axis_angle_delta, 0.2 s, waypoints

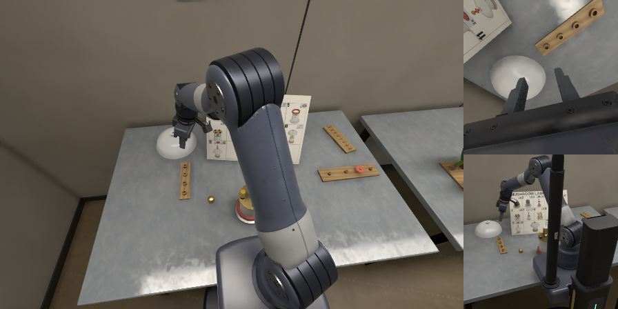R 542 263 169, 8 22 -97, -94 35 0, 46. Base. Head -7 53. Camera 15 145 750, 60 -7 -80, -12 -99 0

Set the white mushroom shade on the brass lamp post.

position: 4.2 2.3 -1.4; rotation: 0.72 -0.69 0.01 0.2
base: 0.0 0.0 0.0
